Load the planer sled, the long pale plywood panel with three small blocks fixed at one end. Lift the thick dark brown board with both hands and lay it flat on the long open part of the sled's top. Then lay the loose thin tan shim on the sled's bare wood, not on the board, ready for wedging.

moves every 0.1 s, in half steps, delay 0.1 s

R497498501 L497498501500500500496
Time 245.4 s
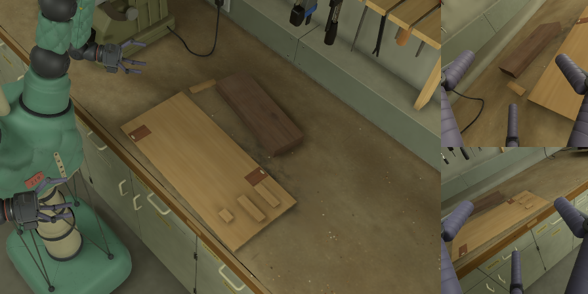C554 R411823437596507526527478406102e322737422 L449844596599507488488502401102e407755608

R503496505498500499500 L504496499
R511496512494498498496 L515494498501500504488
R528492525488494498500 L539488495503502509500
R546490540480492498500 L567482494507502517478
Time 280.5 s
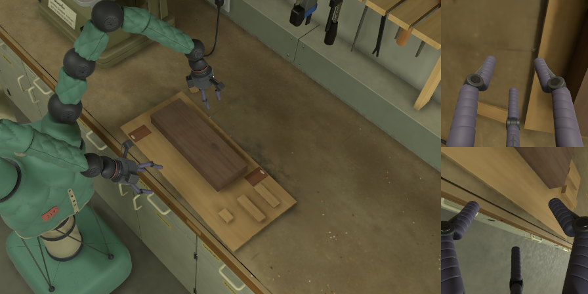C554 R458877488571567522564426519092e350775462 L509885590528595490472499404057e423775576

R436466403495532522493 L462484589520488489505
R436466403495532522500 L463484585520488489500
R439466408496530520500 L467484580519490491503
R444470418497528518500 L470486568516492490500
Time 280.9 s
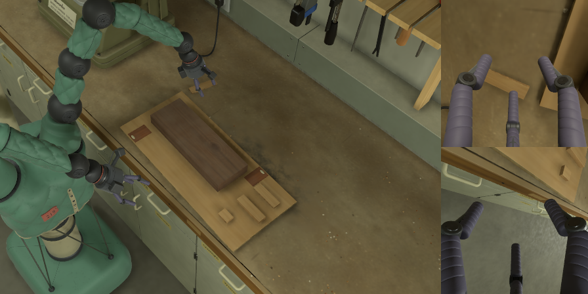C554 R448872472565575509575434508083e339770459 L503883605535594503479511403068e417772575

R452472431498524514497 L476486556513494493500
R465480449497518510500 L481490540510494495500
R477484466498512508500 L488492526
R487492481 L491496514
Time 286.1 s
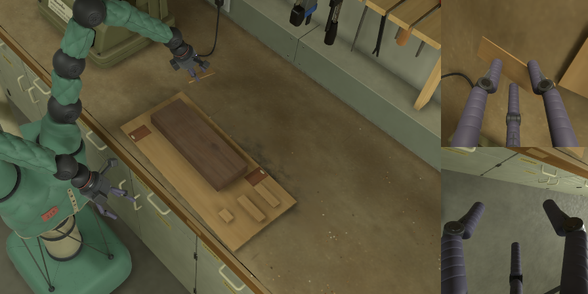C554 R440867459559581498581441497080e332769458 L498878615539591517493521403038e412770573

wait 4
L498498499
hold
hold
hold
L497494491500504500500
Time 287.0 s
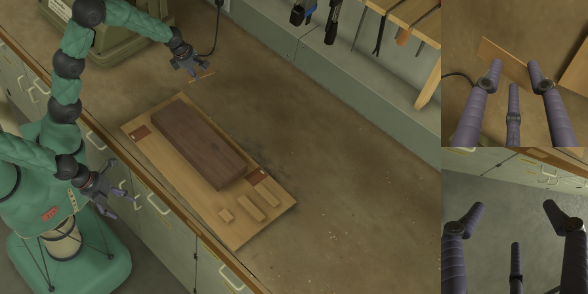C554 R440867459559581498581441497080e332769458 L498879615539591517493521403038e412770573

L499492477500508500500
L500490448500518500500
L502486421500528500500
L504482394500538500500
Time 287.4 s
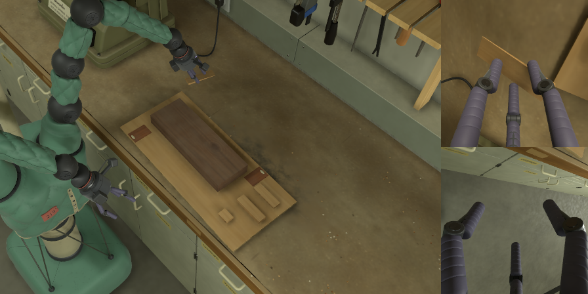C554 R440867459559581498581441497080e332769458 L498878608540591514484521404038e410769572

L505480378498544499500
L504480367498548499500
L503480363498550499500
L505478363498550499500
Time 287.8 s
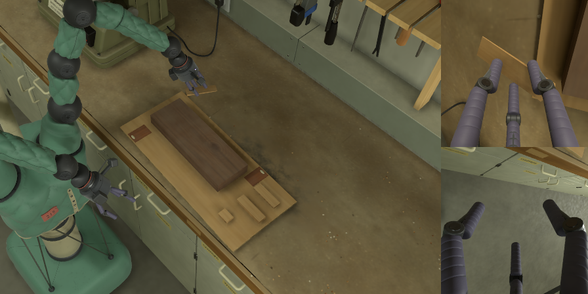C554 R440867459559581498581441497080e332769458 L499875587542591503460522411038e405767569

L503478363498550499500
L505478363498550499500
L503478363498550499500
L503480363498550499500
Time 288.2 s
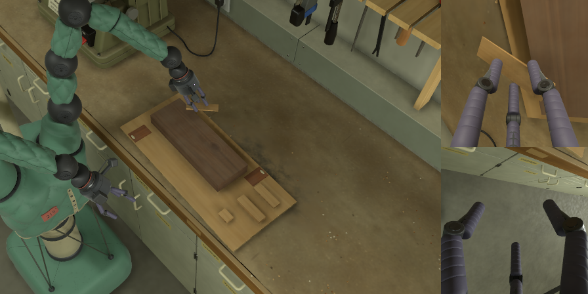C554 R440867459559581498581441497080e332769458 L500872564541591491436522426038e403766569

L504480361498550499500
L504480361498548499500
L503478363498548499500
L503478363498550499500
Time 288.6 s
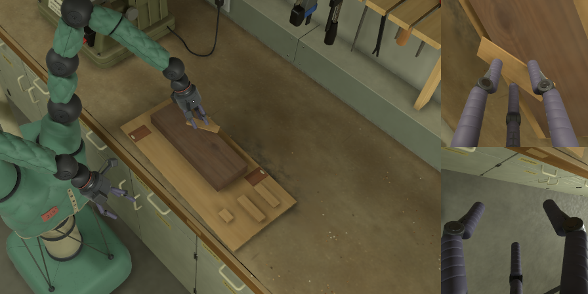C554 R440867459559581498581441497080e332769458 L501869541537591480418522447038e406767569

L501478362497550501500
L503478363497550501500
L503480363497550501500
L503480363498550499500
